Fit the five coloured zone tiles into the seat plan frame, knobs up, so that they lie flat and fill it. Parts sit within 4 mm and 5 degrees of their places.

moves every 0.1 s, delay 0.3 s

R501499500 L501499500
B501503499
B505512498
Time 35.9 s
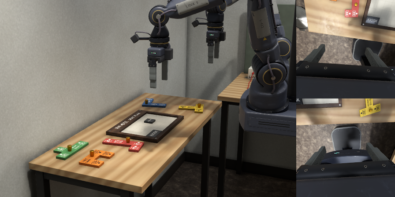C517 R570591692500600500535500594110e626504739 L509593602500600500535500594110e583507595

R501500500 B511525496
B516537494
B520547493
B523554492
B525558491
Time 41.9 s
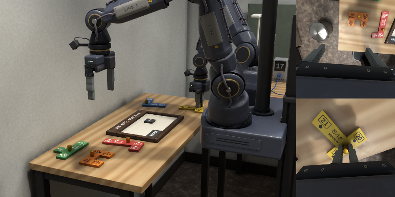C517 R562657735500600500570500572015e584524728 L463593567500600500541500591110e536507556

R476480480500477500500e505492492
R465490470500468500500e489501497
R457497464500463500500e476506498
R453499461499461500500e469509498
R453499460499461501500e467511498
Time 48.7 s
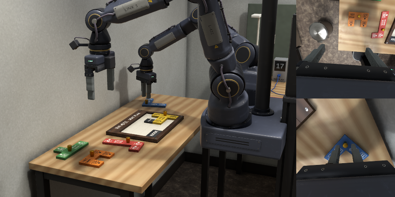C517 R497649752500600500441500581030e563550737 L463593567500600500541500591110e536507556

R501509500
hold
hold
hold
hold
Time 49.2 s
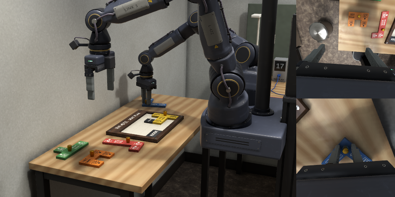C517 R497657752500600500441500581030e560554738 L463593567500600500541500591110e536507556

hold
hold
R500491500
R500481498e505492500
R499472492500501500500
R498469484
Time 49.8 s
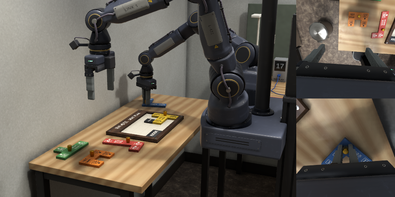C517 R497657752500600500441500581015e560554738 L463593567500600500541500591110e536507556

R493476466500502500500
R490488451500504500500
R488496441500504500500
R488499437500504500500
R487499434499504500500
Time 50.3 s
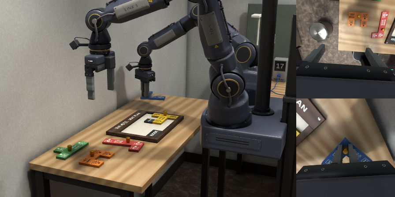C517 R495645741500600500443500582015e562546735 L463593567500600500541500591110e536507556

R487499435499504500500e478497475
R487499436500504500500e477499474
R487500434500504500500
R487499434500504500500
R488499436499504500500
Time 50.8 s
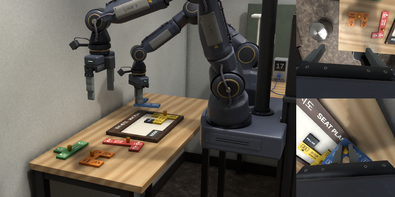C517 R488645709500600500450500586015e552541722 L463593567500600500541500591110e536507556

R487499436499504500500
R487499436500504500500
R488502440500504500500
R489505444500504500500
R493511460e485515475
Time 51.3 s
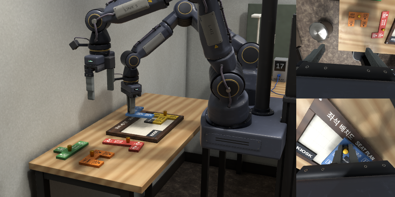C517 R481645674500600500456500590015e540541704 L463593567500600500541500591110e536507556

R496515477500502501500
R499513491
R500508497
R501504500
hold
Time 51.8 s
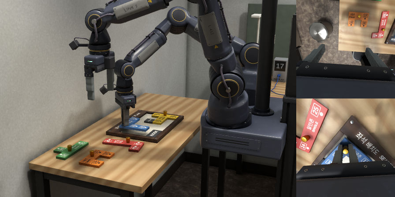C517 R476650652500600500461500592015e531547688 L463593567500600500541500591110e536507556

hold
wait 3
R501498501
hold
hold
R501499501
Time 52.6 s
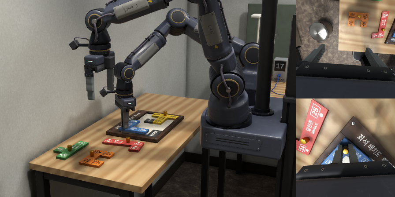C517 R476652652500600500461500592015e530548687 L463593567500600500541500591110e536507556

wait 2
R501500501
R502501501
R502503501
R501504501
R501504501
R501504500
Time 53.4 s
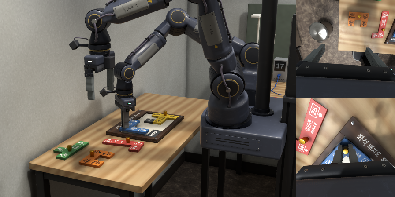C517 R476652653500600500461500592015e530548688 L463593567500600500541500591110e536507556

R501505500
R501505500
hold
hold
R502501501500500500515
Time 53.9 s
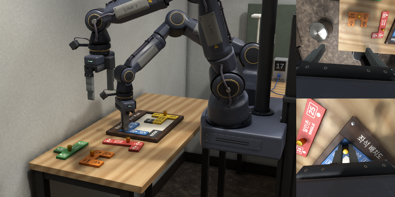C517 R476655653500600500461500592015e529550687 L463593567500600500541500591110e536507556

hold
hold
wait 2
R501501500
R501500500 L501500501500500500460
R501495500 L500503502500500500460
